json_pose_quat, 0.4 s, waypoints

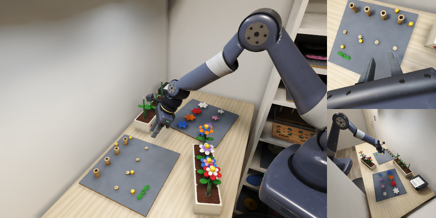R 601 239 153, 25 40 -88, 82 -57 -2, 32. Base. Camera 86 654 733, 60 -56 -57, -68 -73 -1
{"arm": {"position": [0.601, 0.239, 0.153], "rotation": [0.122, -0.859, -0.450, -0.211], "gripper": 0.032}, "base": [0.000, 0.000, 0.000]}

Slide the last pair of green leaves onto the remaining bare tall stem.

{"arm": {"position": [0.509, 0.348, 0.087], "rotation": [0.179, -0.736, -0.617, -0.212]}, "base": [0.000, 0.000, 0.001]}
